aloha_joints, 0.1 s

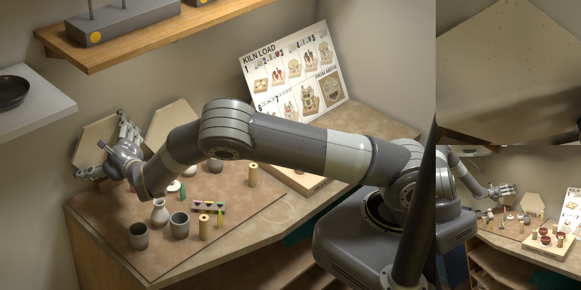R joints -53 66 -32 92 68 -46 69, 826 245 154, 96 -15 -22, -2 -87 50, 152, tips 0 -103 170, 30 100 171, 0 99 172, -30 98 173. Torso joints 856. Base. Camera -350 920 1163, 58 -55 -60, -69 -73 1
[-0.933, 1.147, -0.560, 1.611, 1.180, -0.798, 1.201, 1.00, 0.000, -0.103, 0.170, 0.030, 0.100, 0.171, 0.000, 0.099, 0.172, -0.030, 0.098, 0.173, 0.856, 0.000, 0.000, 0.000]

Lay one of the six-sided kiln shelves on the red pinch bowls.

[-0.936, 1.085, -0.568, 1.653, 1.152, -0.771, 1.178, 1.00, 0.000, -0.072, 0.181, 0.030, 0.090, 0.176, 0.000, 0.082, 0.179, -0.030, 0.080, 0.180, 0.856, 0.000, 0.000, 0.000]
